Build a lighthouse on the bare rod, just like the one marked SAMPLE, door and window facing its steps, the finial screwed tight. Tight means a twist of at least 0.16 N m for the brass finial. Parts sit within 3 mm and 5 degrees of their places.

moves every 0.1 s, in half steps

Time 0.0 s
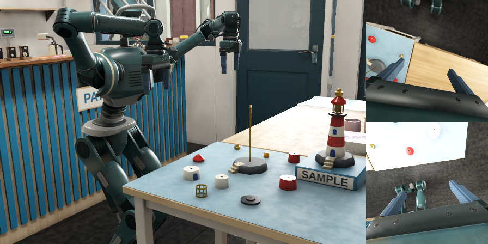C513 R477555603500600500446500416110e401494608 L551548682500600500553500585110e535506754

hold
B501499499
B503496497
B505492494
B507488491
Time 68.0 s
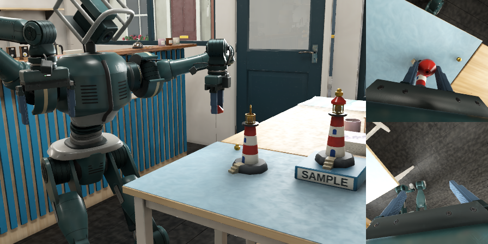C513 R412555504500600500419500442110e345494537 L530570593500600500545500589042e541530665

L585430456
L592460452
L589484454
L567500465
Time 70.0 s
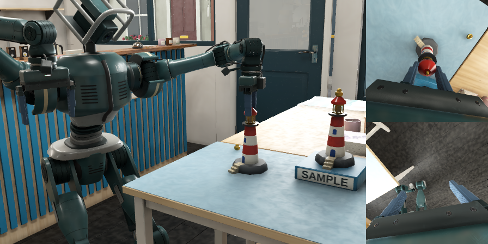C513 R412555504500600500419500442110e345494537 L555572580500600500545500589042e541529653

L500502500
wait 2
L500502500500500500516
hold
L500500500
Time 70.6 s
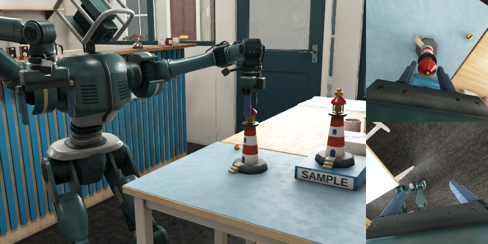C513 R412555504500600500419500442110e345494537 L555573580500600500545500589057e541529653

hold
L493498504
L480494510
L460490523
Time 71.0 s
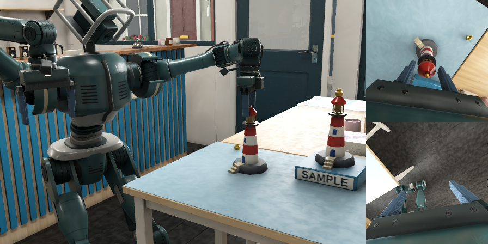C513 R412555504500600500419500442110e345494537 L553572581500600500545500589058e541529654

L439486534
L438496550500490500500
L456518568500472500500
L482542583501456502500
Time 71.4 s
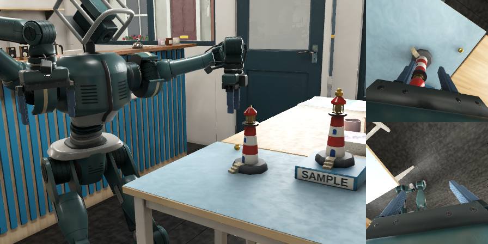C513 R412555504500600500419500442110e345494537 L541572592501600500536500593058e541531666

L511558591499446503500
L526568593501440502500
L528570594501436502500
L528570594500436500500
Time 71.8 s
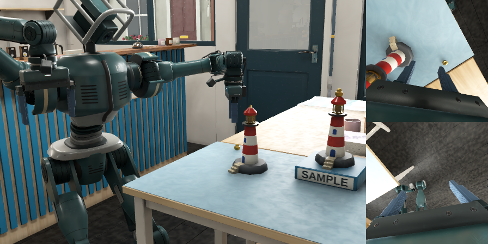C513 R412555504500600500419500442110e345494537 L545586612500600499492501600058e536541686

L530570593500438500500
L528568585500444500500
L521568570502454499500
L514560549502468499500
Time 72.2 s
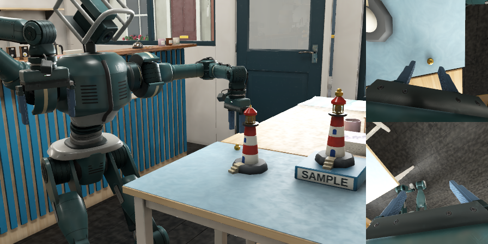C513 R412555504500600500419500442110e345494537 L551602630500600499452501588058e527548702

L508546525500484500500
L505530509500494500500e493510504
hold
hold
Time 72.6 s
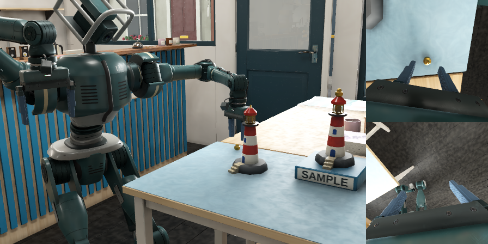C513 R412555504500600500419500442110e345494537 L552609634500600499445501583058e525550704

hold
hold
L499514498500500500484
L498528501
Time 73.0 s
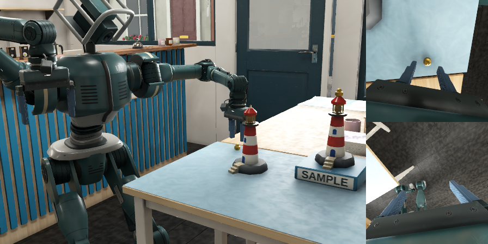C513 R412555504500600500419500442110e345494537 L552611633500600500445501584048e525550704

L500536500
L500540500
L500536500
L500528500
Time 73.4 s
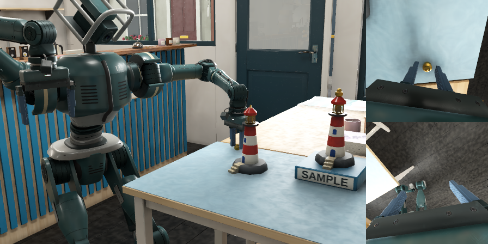C513 R412555504500600500419500442110e345494537 L552618634500600500445500584042e526549703

L500514500
hold
hold
L498500501500500500460
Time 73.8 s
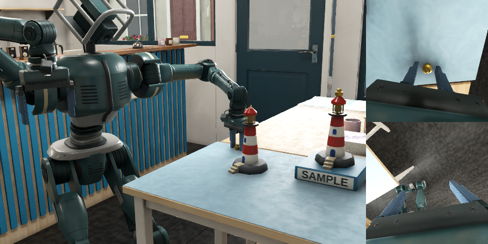C513 R412555504500600500419500442110e345494537 L552620634500600500445501584041e526549703

L500500500500500500460
L500500500500500500463
hold
hold
hold
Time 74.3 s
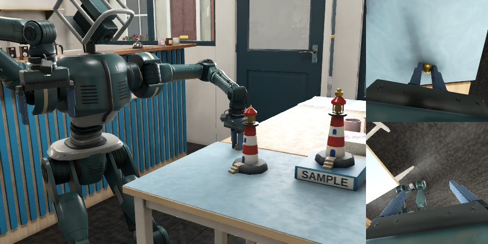C513 R412555504500600500419500442110e345494537 L552620634500600500445501584023e526549703

L500494500
L500480500
L501458497500496500500
L500432491500494500500
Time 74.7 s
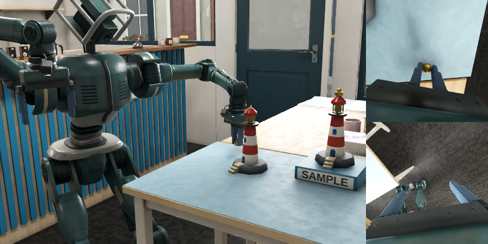C513 R412555504500600500419500442110e345494537 L552615633500600499444501583023e526549703

L502412481500490500500
L502402470500488500500
L504398455501486502500
L503400444501486502500
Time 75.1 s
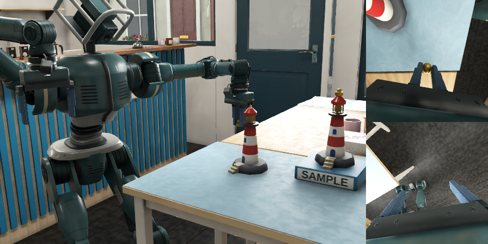C513 R412555504500600500419500442110e345494537 L552591625500600499436500577023e530547698

L504404437502484499500
L503408433502482499500e533452429
L503412428500482500500
L506414425499484498500
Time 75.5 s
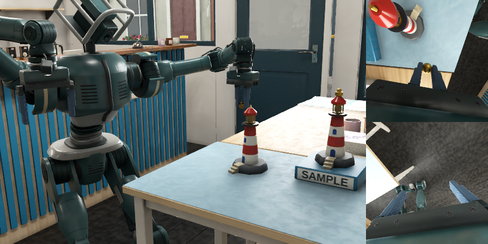C513 R412555504500600500419500442110e345494537 L553571610500600500426500568023e537537683

L504426417500484500500
L505442405498482501500
L505464401499482498500
L504486408499484498500
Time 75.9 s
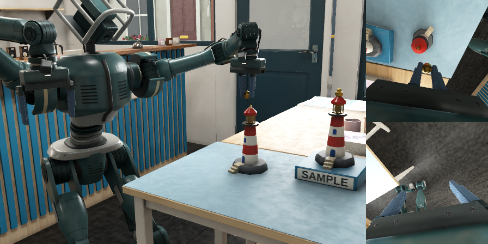C513 R412555504500600500419500442110e345494537 L554560590500600500418500557023e540527662

L504498426499488498500
L504504451500492500500
L502504474498496501500e497494481
Le498494496
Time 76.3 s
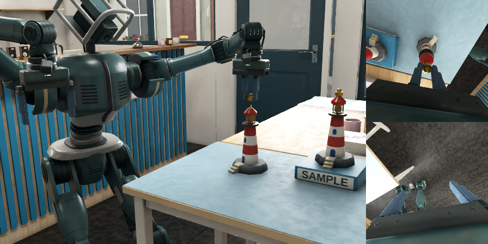C513 R412555504500600500419500442110e345494537 L555560580500600500415500553023e540525651

L502500499499500498500
hold
hold
L500506500
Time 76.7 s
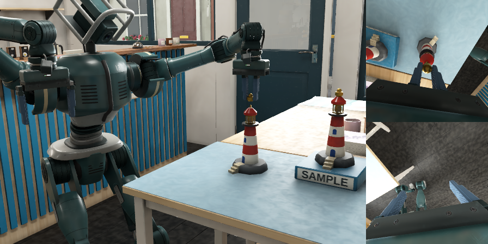C513 R412555504500600500419500442110e345494537 L555560580500600500415501553023e540524651

L500512500
L501516502
L501516502
L500514500
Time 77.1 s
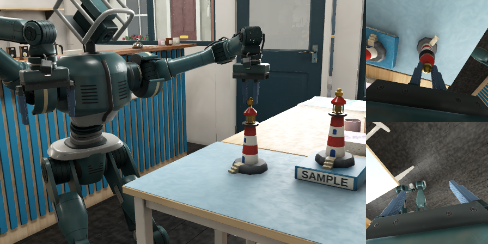C513 R412555504500600500419500442110e345494537 L555564580500600500415500553023e540526652

L500512500
L500508500
hold
hold
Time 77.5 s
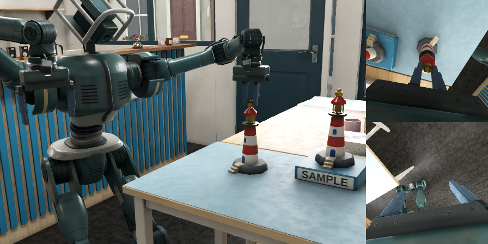C513 R412555504500600500419500442110e345494537 L555565580501600500415501553023e541526652

L500500500500546500500
L500500500500592500500
L500500500500606500500e500502500
L500500500500608500500
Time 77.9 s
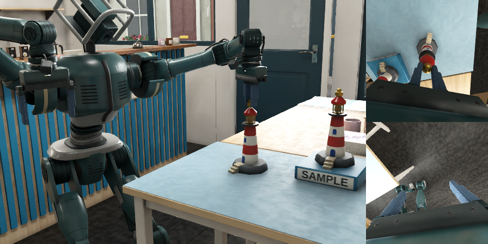C513 R412555504500600500419500442110e345494537 L555565580501600499464501593023e541527652

L500500500500610500500
L500500500501610502500e501502497
L500500500500608500500
L500500500500608500500
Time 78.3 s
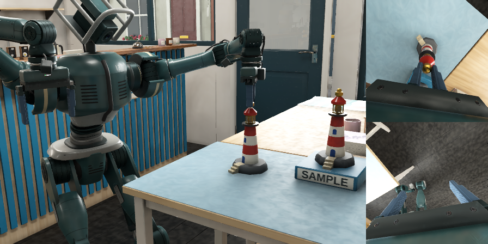C513 R412555504500600500419500442110e345494537 L555565580500600499545500590023e541528652

L500500500500608500500
L500500500500608500500e500502500
L500500500500610500500
L500500500500610500500
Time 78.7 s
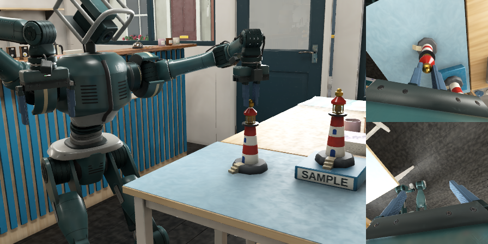C513 R412555504500600500419500442110e345494537 L555565580500600499596500527023e541529651

L500500500500608500500e500502500
L500502500500608500500
L500502500500608500500
L500502500500608500500e500500500
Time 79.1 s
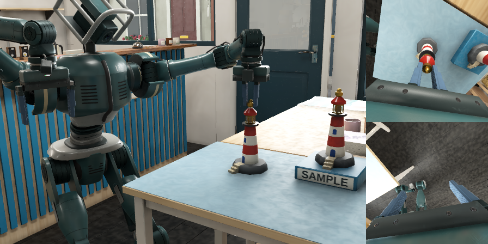C513 R412555504500600500419500442110e345494537 L555565580500600500585500448023e542531651

L500502500500608500500
L500502500500608500500
L500502500500610500500
L500502500500610500500e500502504
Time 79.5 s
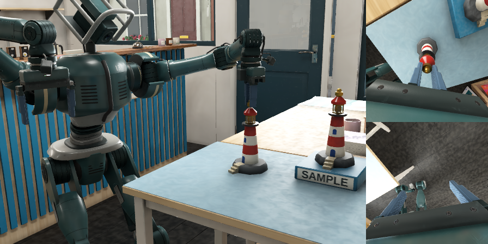C513 R412555504500600500419500442110e345494537 L555565580500600500519500402023e542531651

L500502500500610500500
L500502500500610500500
L500502500500608500500
L500502500500608500500e500500500
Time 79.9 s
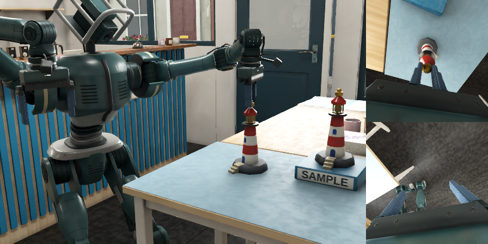C513 R412555504500600500419500442110e345494537 L555565580500600500441500420023e542532651

L500502500500608500500
L500502500500600500500
L500502500500562500500
L500502500500522500500
